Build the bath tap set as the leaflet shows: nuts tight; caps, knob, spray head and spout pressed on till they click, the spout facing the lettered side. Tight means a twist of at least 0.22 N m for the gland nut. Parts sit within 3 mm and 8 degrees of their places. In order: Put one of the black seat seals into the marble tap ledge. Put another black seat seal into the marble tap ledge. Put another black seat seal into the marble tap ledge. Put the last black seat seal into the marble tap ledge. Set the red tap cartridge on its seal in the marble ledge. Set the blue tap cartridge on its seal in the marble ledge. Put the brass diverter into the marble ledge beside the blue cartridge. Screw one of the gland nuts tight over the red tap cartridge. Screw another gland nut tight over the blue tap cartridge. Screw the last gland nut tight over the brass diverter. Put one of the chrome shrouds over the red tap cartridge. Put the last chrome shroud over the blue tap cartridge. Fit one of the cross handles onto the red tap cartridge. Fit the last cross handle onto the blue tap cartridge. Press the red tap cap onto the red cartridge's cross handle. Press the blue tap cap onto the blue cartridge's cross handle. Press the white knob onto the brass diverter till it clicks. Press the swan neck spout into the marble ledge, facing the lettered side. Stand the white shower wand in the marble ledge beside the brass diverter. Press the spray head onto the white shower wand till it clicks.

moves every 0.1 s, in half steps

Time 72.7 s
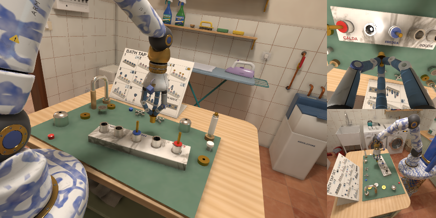C526 R497575399502600501422501563004t500490646i509505646m492504646e448471347

R380476469497480503500
R390482470497484501500
R413496478497488501500
R440508484499492502500
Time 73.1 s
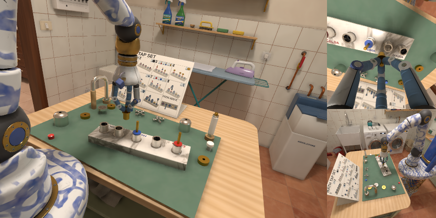C526 R475571393502600500415502553004t500490646i509505646m492504646e440465332

R469510492
R489504496
hold
hold
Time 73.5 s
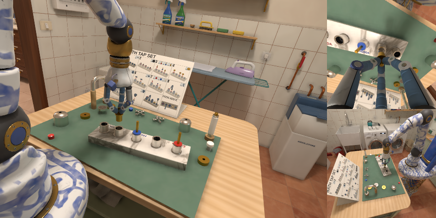C526 R471573392501600500415501552004t500490646i509505646m492504646e440465331

R500514500497500501500
R500528500
R499536502499500502500
R500534500
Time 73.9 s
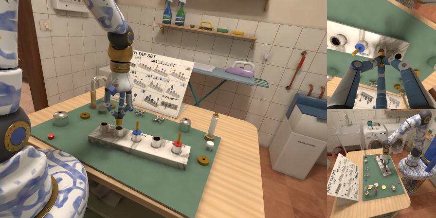C526 R471578392501600499415501552004t500490646i509505646m492504646e440466335

R501532498
R501534498
R500534500e498508527
R500530500i488491492
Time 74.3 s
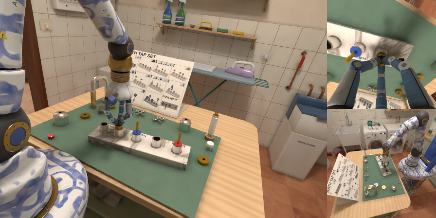C526 R471585392500600499415500552004t500490646i509505646m492504646e441467340

R498518499
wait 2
R500502500t500508496i491494494m509496495
Rt500503499i497498499m503499499
Rt500499500i501500500m499500500
Ri501501500m499501500
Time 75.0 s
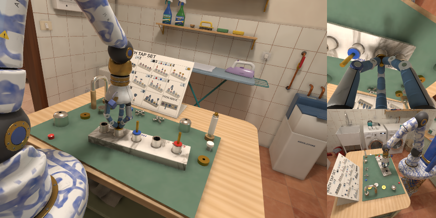C526 R471587392500600500415500552006t500489646i510505646m491504646e441468342

Rt500498500i501501500m499501500
Rt500498500i502501500m498501500
Rt500495500i504503500m495503500
Rt500495500m495503500
